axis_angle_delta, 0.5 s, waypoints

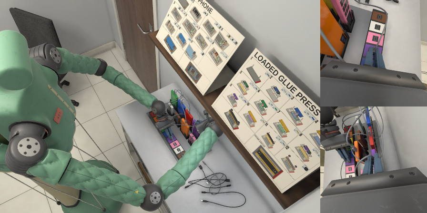R 834 89 183, -29 64 -72, 91 42 1, 6. L 671 72 62, 30 -64 -71, -90 -43 0, 7. Base. Camera 577 -699 1625, 3 54 -84, 100 -9 -3

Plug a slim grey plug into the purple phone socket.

right position: -0.2 0.2 -0.8; rotation: -1.00 -0.05 0.00 0.6; gripper: 0.0
left position: 0.0 -0.2 -1.0; rotation: 0.88 0.47 0.03 1.1; gripper: 0.0
base: 0.0 0.0 0.0
